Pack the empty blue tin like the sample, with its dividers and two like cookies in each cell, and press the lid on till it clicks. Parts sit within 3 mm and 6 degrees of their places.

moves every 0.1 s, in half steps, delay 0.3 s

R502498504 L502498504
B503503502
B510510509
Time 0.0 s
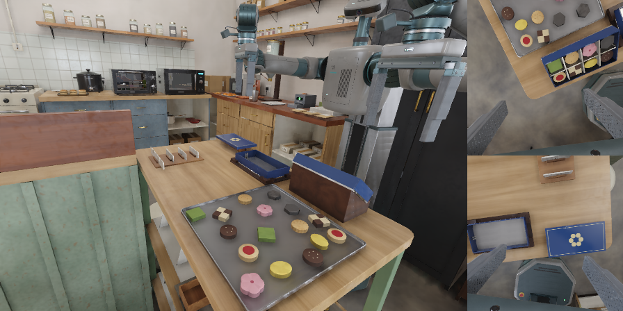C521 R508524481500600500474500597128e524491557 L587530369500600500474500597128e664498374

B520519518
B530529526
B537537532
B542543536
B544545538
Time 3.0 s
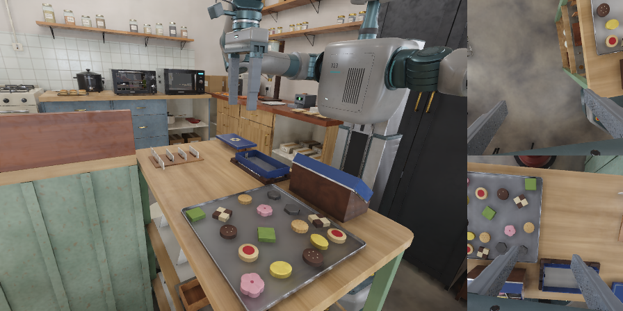C521 R503525400500600500456500590088e501491478 L604530311500600500452500588128e679498331

R422556548497550500500e466486562 L399496613500498500500e402500480
R421556550498552499500e471502555 L398496614e391494482
R421558550500552500500 L398496614502498501500e393480486
R421556550500552500500 L399496617502498501500
R423558551500552500500 L400496615
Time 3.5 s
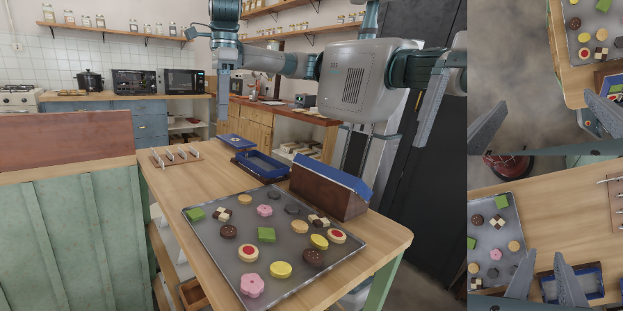C521 R489535408500600500485500599030e494488490 L587530330500600499451501587128e665498328

R423558551500552500500 L400496615502498501500
R421558550499552502500 L399496613
R422560548499552502500 L407496606500498500500
R421558550499552502500 L425496587
R422558548500552500500e493526517 L446496563e463390511
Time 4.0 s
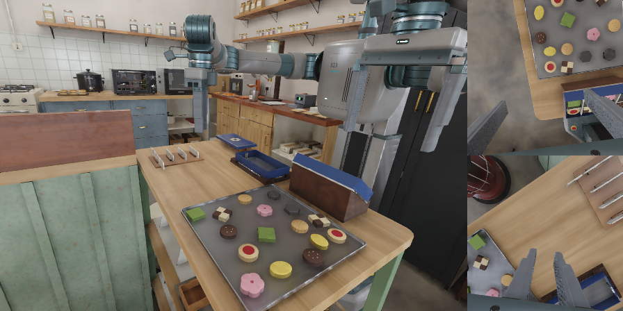C521 R473547417500600500521500598030e490492499 L566529353500600500449500586128e642496326

R421558550500552500500e493530520 L471496538e497392505
R422556548499552502500 L487496518e515400503
R424558549499552502500
R424558549499552502500
R424558547500550500500
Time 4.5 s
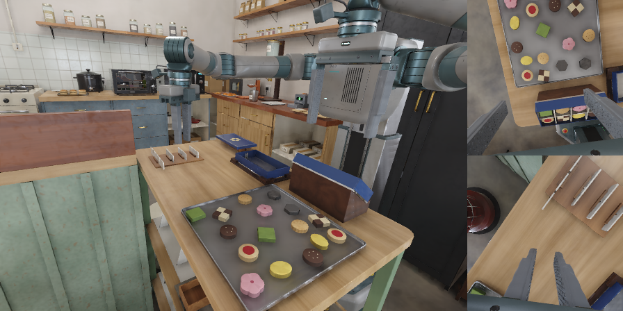C521 R457559426501600500554500584030e487498505 L553529367501600499449501586128e624489329

R427554544500546500500
R442542538500538503500
R461528529500528503500
R477516518
hold
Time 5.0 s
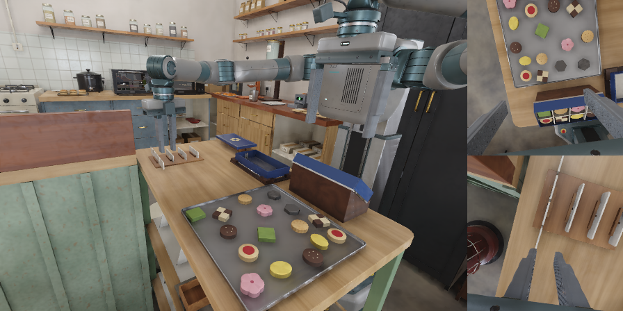C521 R442571435501600500579499561030e487505508 L553529367500600500449500586128e626482329

hold
hold
hold
hold
hold
R504496505 L501496506
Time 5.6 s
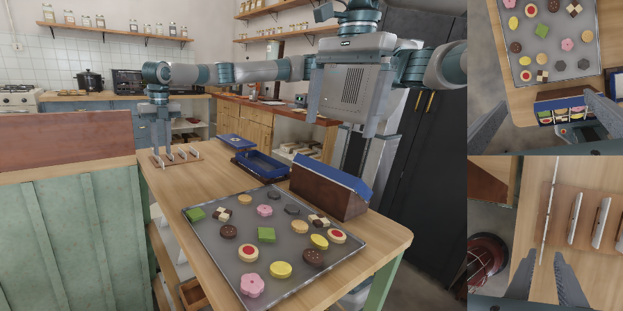C521 R438574438500600500585500553030e487506508 L553529367500600500449500586128e626482329

hold
hold
R502496504 L502496504
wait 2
R494502501500502500500
R488508499500504500500
R488522499
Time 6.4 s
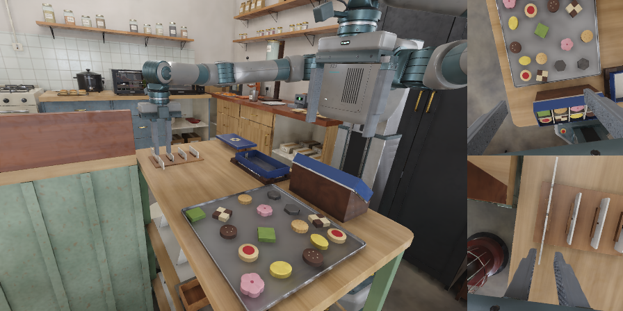C521 R438574438500600500585500553030e487506509 L553529367500600500449500586128e626482329

R493536500
R498544503
R500542503
R502528504
hold
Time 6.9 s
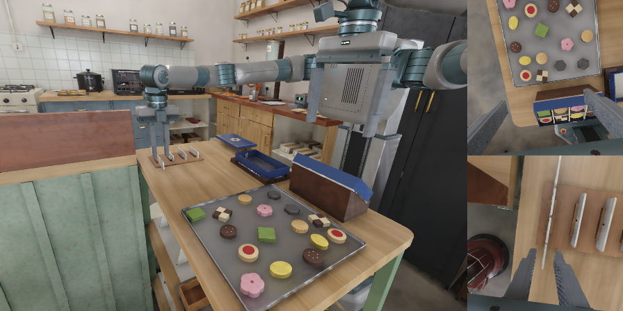C521 R436578438500600500586500552030e488508506 L553529367500600500449500586128e626482329

hold
hold
R502498501500500500470
hold
hold
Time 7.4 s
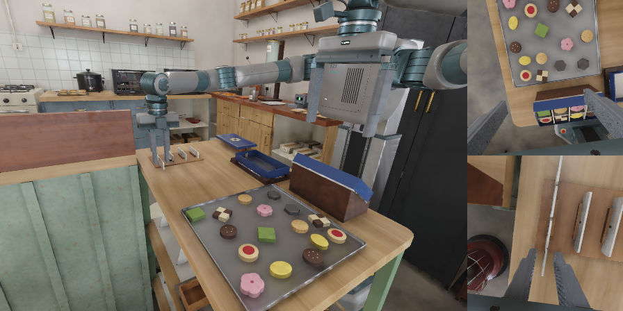C521 R436583438500600500586500552030e489511505 L553529367500600500449500586128e626482329

hold
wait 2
Re501490496
Re500478493
Re497466493
R502498504e500462493
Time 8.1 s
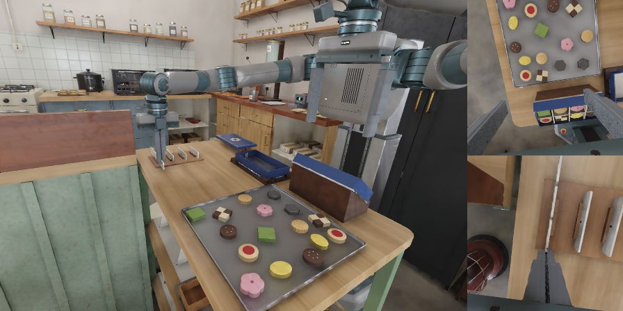C521 R436583438500600501586500552002e489511505 L553529367500600500449500586128e626482329

Re501466491
Re504468488
Re503470485
Re503468485
Re504468483
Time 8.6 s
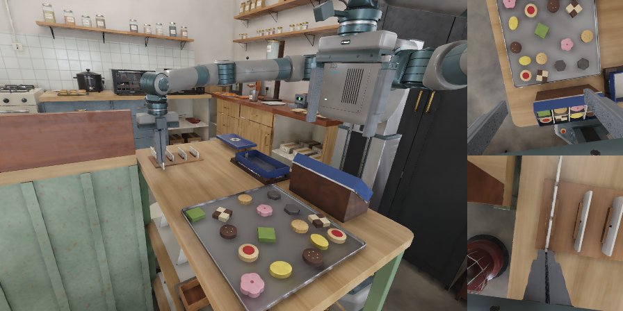C521 R436583438500600501586500552002e488505505 L553529367500600500449500586128e626482329

R502488504e505474486
R502472504e505472493
R505440503e502458501
R512408504e499448509
R542404500e495438528
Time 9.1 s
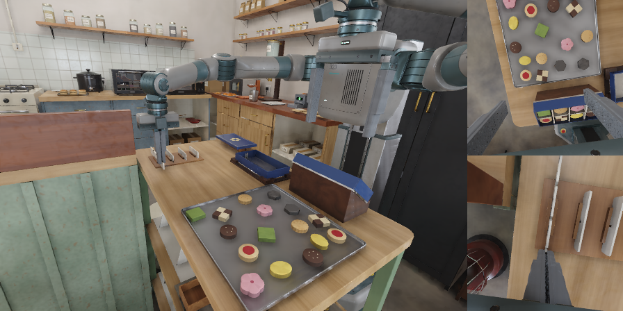C521 R436582438500600501586500552002e488499504 L553529367500600500449500586128e626482329

R584428498e491440548
R624462497e489450554
R647484495e491464548
R655494494e496468534
R657498495
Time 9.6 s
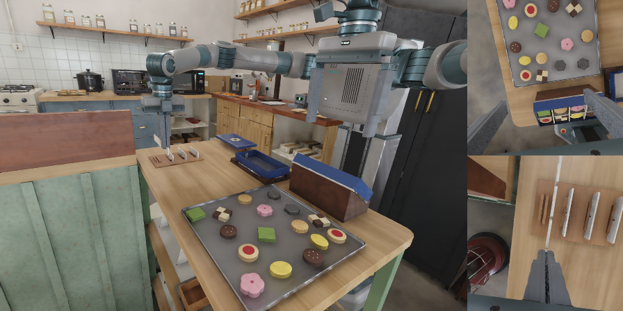C521 R443568437499600500586501552002e486487509 L553529367500600500449500586128e626482329

R657498492e503472507
R658500493e506468495
R658500493e509470484
R658500493e510476475
R657500492e512478469
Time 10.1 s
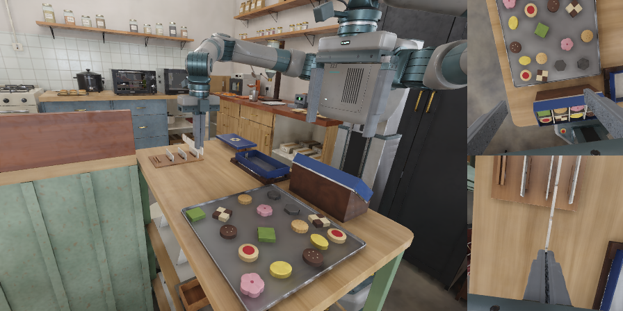C521 R473567435499600500586501552002e485479517 L553529367500600500449500586128e626482329

R657498492
R648500491e531440441
R627498493e562380419
R608498495e593336402
R597498497e620330391
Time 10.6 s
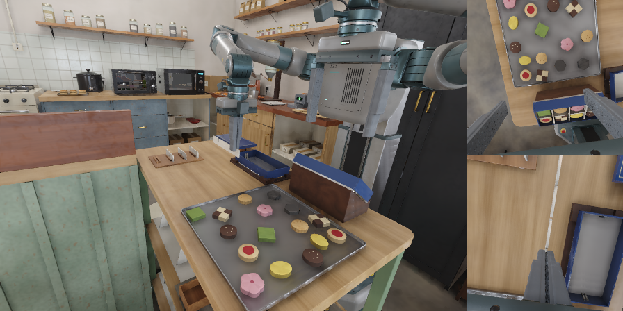C521 R504567433499600500586501552002e487473513 L553529367500600500449500586128e626482329

R603504499e645344379
R603512499e654376378
R579524499e624424396
R549532500e579470426
R520526502e536498459
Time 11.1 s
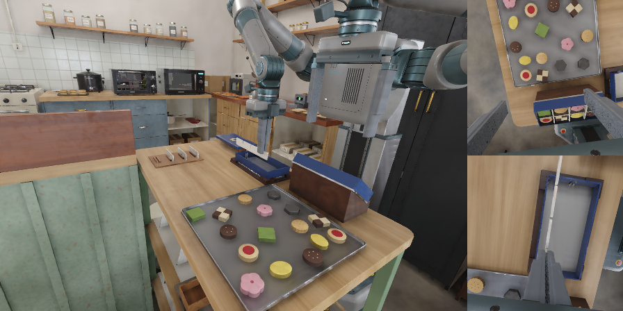C521 R527567431500600500585500552002e505445494 L553529367500600500449500586128e626482329

hold
hold
hold
hold
R502500501
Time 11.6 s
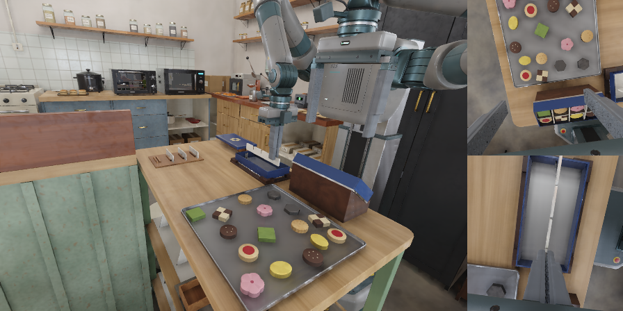C521 R535572431500600500586500552002e522435479 L553529367500600500449500586128e626482329

R503510500
R501520498
R501532498e508520471
R501538498e510522468
R502542501e515522464
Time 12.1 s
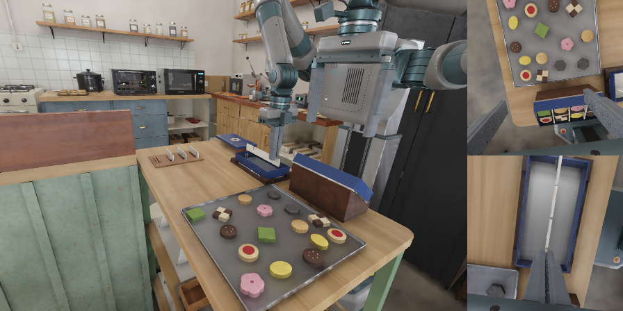C521 R535573430500600500586500552002e523436479 L553529367500600500449500586128e626482329

R502540501499502502500
R502528504
R500514503499500502515
R500504503500500500512
hold
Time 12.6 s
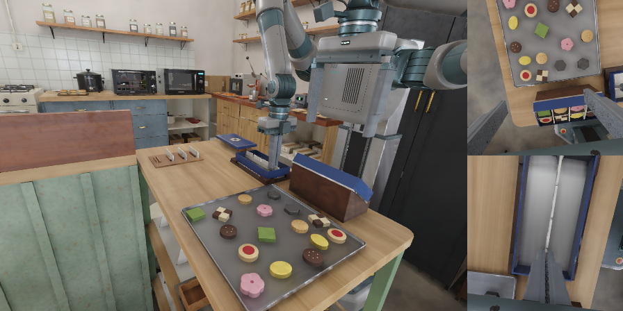C521 R535581430500600500586500551002e525439473 L553529367500600500449500586128e626482329

R500500503
hold
hold
R500482503 L498508496500498500460
R499462504 L495522487500496500460
R485428507 L487548469500494500460
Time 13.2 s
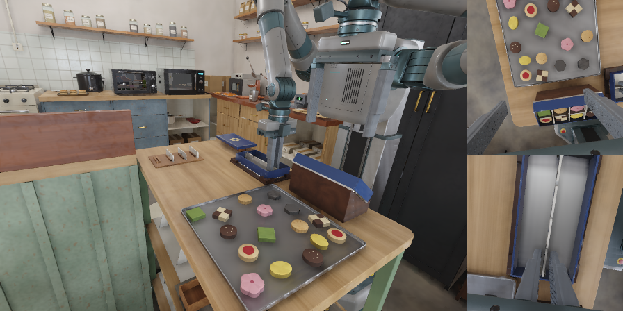C521 R535582430500600500586500551014e526440471 L553529367500600500449500586128e626482329

R468408514 L480570455500492500463
R431416525 L475590441500490500500
R397440536500500500516 L472602432500488500500
R371468544e421512596 L468608427499488502500
R359484548e421526592 L468610424499486502500
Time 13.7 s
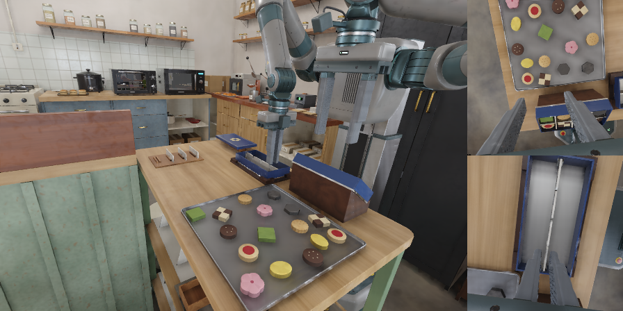C521 R533573431500600500586500551014e524435478 L552535363500600500447500585050e626485328

R355490550e421536592 L469610425499488502500
R357492551e412556602 L471608426499486502500
R356494553e404578613 L472602429498488503500
R354496552e404598621 L474596433496488502500
R352496551e412610619 L478576448
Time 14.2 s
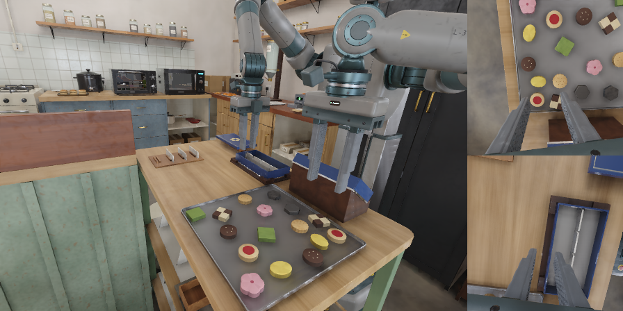C521 R510566438500600500586500551030e510436497 L545556349501600501440500580051e627495328

R352494551e424616608 L485554462499494502500
R353492553e440610592 L492528480499496502500
R353494553e457592568
R353494553 L500502497
R354494552
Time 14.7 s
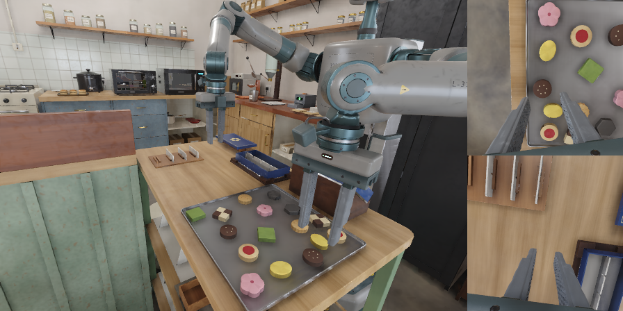C521 R481565447500600500586500552030e492453521 L540574336500600500434500575051e625503329

R358494550
R367494547
R393494538
R423496527
R456496513
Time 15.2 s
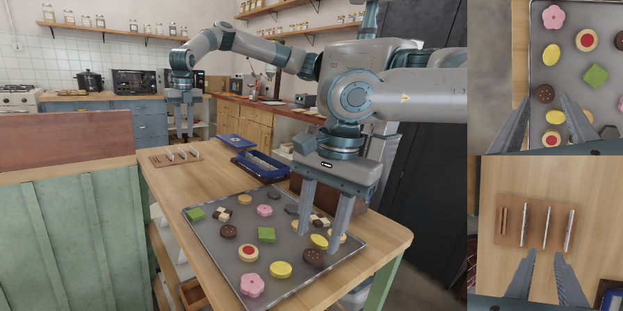C521 R451563458501600500586499551030e485468531 L540576335500600500433500575051e625503329

hold
hold
hold
hold
L500520503
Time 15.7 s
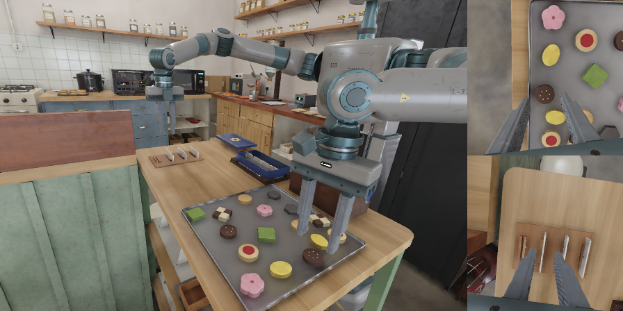C521 R436563463500600500586500551030e484473530 L540576335500600500433500575051e625503329

L500542503
L503554502
L502550501
L502532501
hold
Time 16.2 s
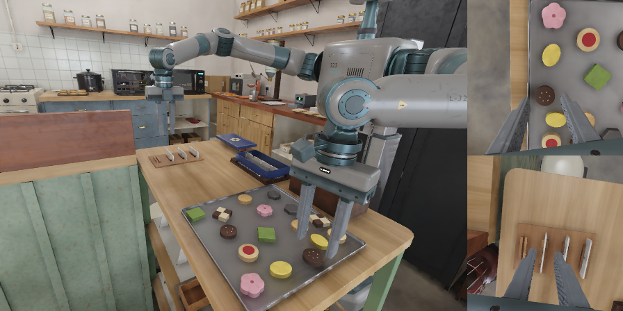C521 R436563463500600500586500551030e484473530 L540580335500600500433500575051e625504329

R502498504
hold
L502498501500498500485
hold
hold
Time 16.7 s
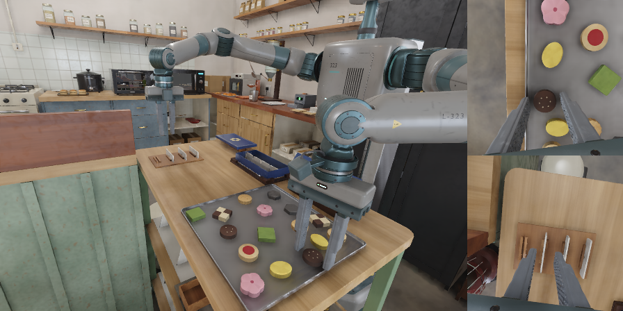C521 R436563463500600500586500551030e484473530 L540586335500600500433500575051e624508329

hold
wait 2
L500482503e493488500
Re501502488 L501462506
L500430522500502500500
L496414544500504500500
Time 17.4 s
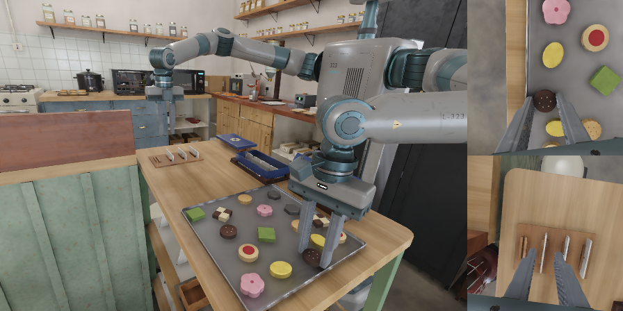C521 R436563463500600500586500551030e484473530 L540586335500600500433500574037e624508329

L492426582500506500500
L486454615500506500500
L483480639500506500500
L482494648500506500500e437502517
L481498653501506498500
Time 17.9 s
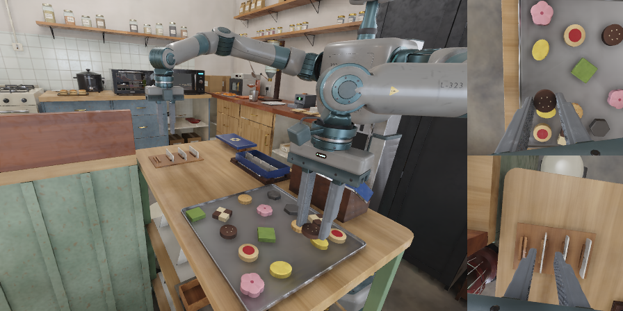C521 R436563463500600500586500551030e485472530 L539574340499600500434500575037e624502329

L483498654501506498500
L483498654501506498500
L484498652500508500500
L484498652e404510543
L484498652502508501500e398506551
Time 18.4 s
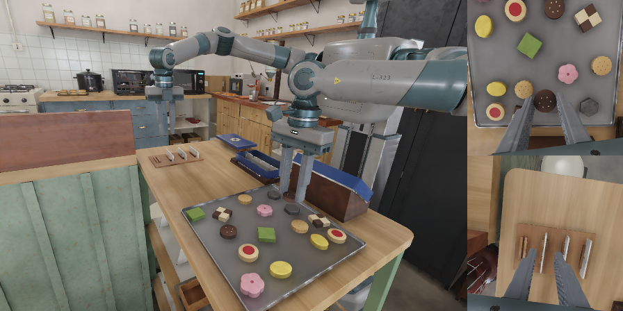C521 R436563463500600500586500551030e485472530 L535572371500600499437500578037e612502332

L482498651
L482498651503506500500
L482498651501506498500
L484498652500508500500
L484498652500508500500
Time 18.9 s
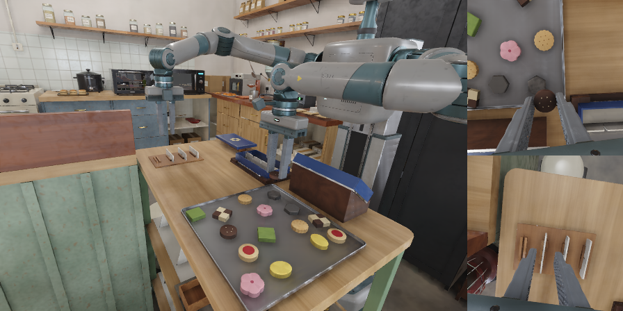C521 R436563463500600500586500551030e485472530 L531572401500600499441500581037e594504341

L484498652502508501500e399506593
L482498651502506501500
L482498651502506501500
L483500647502506501500
L484502638502506501500
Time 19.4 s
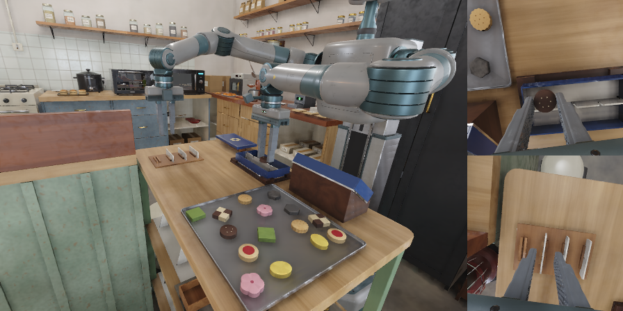C521 R436563463500600500586500551030e485472530 L528572428500600499444501583037e572506357

L489510607
L494516571502504501500
L499516536
hold
hold
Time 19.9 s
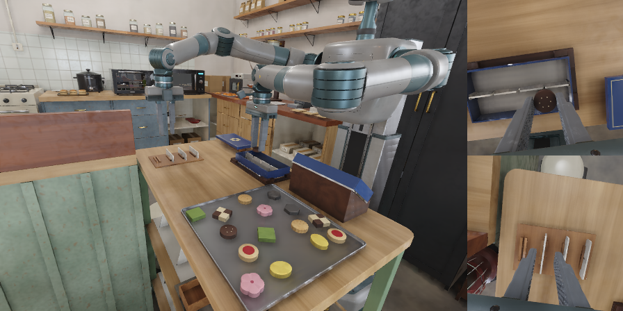C521 R435563463500600500586500551030e485472530 L524573458500600499448501585037e555507378

hold
hold
hold
hold
L502498497
hold
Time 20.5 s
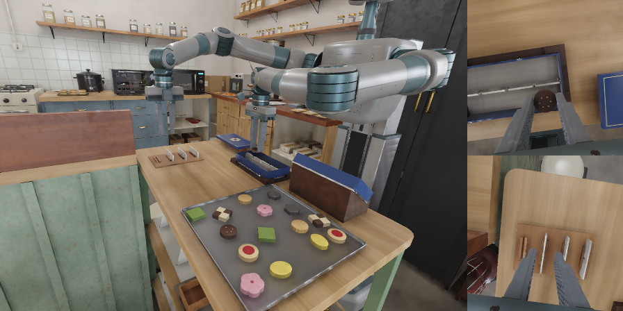C521 R435563463500600500586500551030e485473530 L524575461500600500449500586037e553509382

L502498497
hold
hold
L506520499
L506542499
L506554499
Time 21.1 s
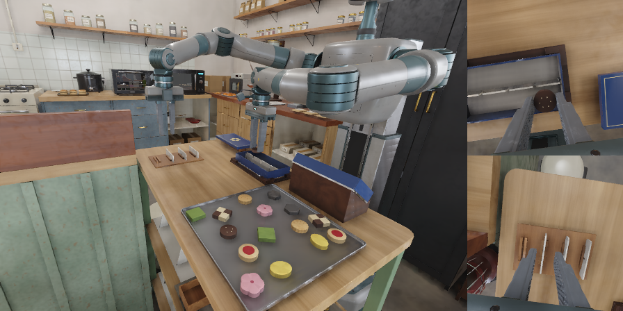C521 R435563463500600500586500551030e485473530 L524575461500600500449500586037e554509381

L506550499
L503532500
L503516500500500500504
hold
hold
